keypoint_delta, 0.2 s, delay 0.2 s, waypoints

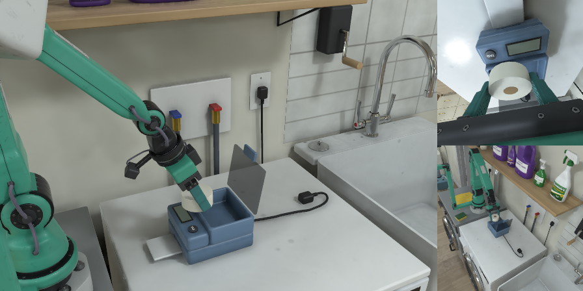R -49 509 755, 38 91 18, -44 1 90, 66. Camera 1498, 0 46 89, 100 1 0

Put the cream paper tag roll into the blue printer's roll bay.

R490500515496500513499500493
